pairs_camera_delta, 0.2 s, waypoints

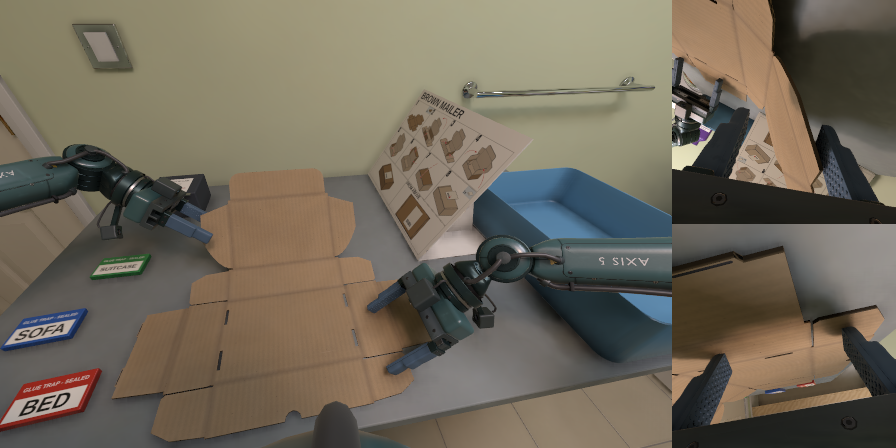R 80 178 424, -71 62 32, 18 60 -78, 95. L -246 10 506, 80 50 34, -18 -35 92, 58. Base. Head 0 38. Camera 417, 0 -79 -61

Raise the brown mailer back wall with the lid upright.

R: position x=+2 y=+18 z=+11 rotation rx=+0.3 ry=+1.1 rz=-1.8 | L: position x=+7 y=-3 z=-30 rotation rx=+3.5 ry=-2.5 rz=+5.7 grip=-1 | base forward=+0 left=+0 turn_left=+0.0
